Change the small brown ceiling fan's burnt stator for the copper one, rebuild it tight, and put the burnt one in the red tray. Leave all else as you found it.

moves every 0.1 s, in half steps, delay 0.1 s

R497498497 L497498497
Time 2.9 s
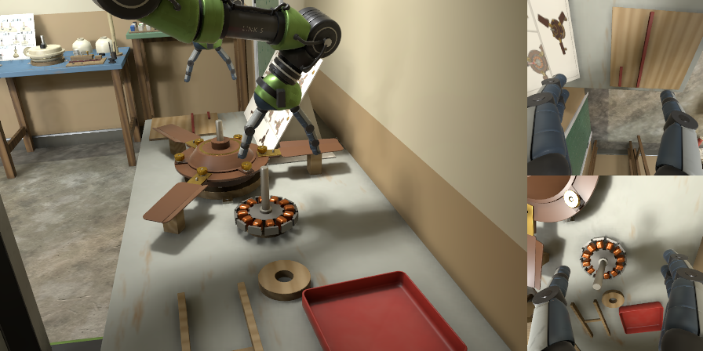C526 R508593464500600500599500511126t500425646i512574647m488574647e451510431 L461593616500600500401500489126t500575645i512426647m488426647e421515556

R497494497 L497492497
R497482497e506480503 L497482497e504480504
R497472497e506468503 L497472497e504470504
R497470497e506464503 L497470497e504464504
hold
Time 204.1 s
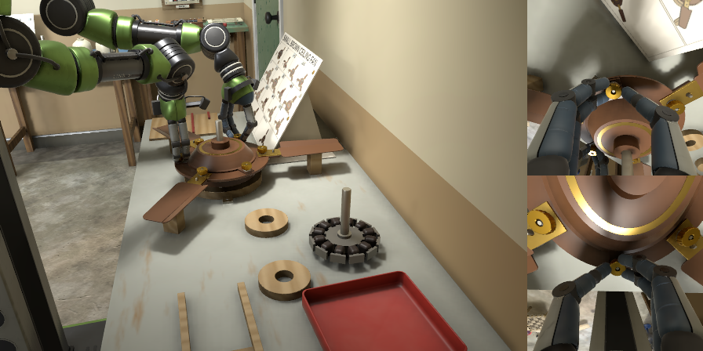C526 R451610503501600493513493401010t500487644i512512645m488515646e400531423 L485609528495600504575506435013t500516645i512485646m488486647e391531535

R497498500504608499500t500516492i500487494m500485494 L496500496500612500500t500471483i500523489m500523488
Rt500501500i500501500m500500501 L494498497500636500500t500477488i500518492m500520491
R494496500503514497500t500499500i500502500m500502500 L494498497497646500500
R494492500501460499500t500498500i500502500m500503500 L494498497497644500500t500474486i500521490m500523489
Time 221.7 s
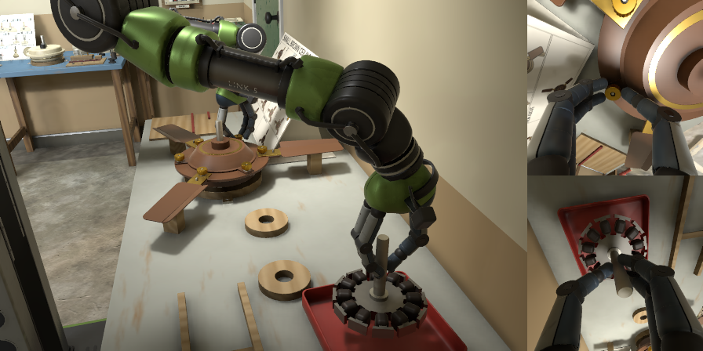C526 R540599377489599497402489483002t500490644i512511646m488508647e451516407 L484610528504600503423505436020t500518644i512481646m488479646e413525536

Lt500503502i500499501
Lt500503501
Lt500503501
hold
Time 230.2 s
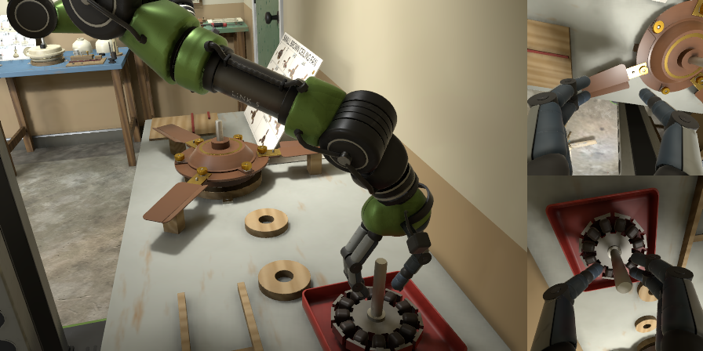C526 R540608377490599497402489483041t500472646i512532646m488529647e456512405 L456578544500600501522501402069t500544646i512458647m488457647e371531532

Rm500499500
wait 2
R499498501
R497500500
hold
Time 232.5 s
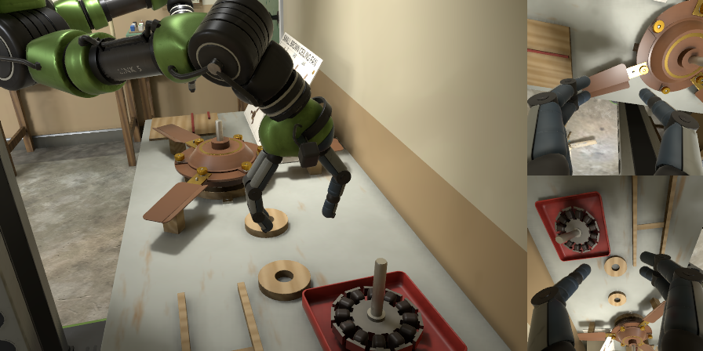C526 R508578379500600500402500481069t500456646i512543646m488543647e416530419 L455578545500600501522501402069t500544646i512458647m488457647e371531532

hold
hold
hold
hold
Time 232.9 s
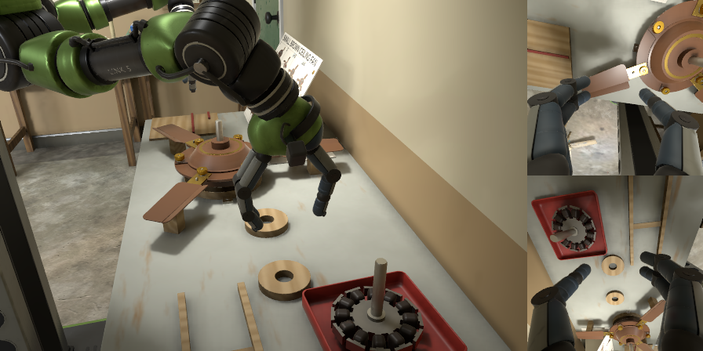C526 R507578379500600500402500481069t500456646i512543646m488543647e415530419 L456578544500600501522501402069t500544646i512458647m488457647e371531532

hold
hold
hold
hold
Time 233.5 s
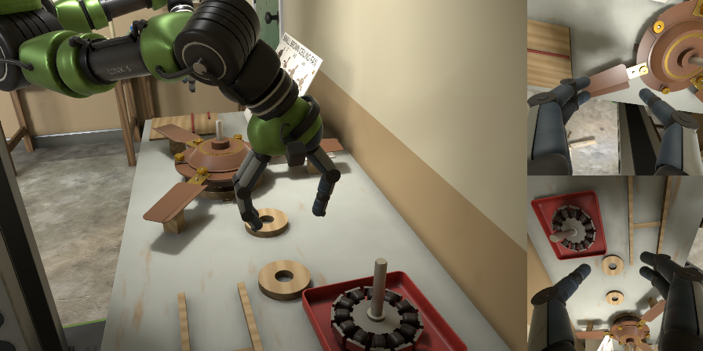C526 R507578379500600500402500481069t500456646i512543646m488543647e415530419 L456578545500600501522501402069t500544646i512458647m488457647e371531532

done
